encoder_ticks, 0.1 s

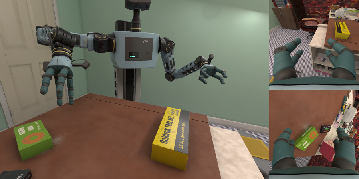R joints 59 101 -61 124 70 -55 41, 476 -431 129, 61 -9 -79, 78 -11 61, 112, tips 19 -66 131, 19 66 131, -19 66 131, -19 -66 131. L joints -20 25 26 135 69 -54 58, 471 268 136, 84 -47 -28, -49 -87 -3, 68, tips 19 42 132, 19 -42 132, -19 -42 132, -19 42 132. Torso joints 582. Camera 914 -361 282, -88 37 -31, 38 93 2
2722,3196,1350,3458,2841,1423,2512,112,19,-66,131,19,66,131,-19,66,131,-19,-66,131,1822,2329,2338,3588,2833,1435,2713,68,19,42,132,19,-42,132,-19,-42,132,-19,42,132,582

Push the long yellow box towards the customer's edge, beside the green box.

2794,3238,1373,3517,2909,1353,2502,112,19,-66,131,19,66,131,-19,66,131,-19,-66,131,2011,2363,2161,3514,2747,1360,2890,81,19,49,131,19,-49,131,-19,-49,131,-19,49,131,582
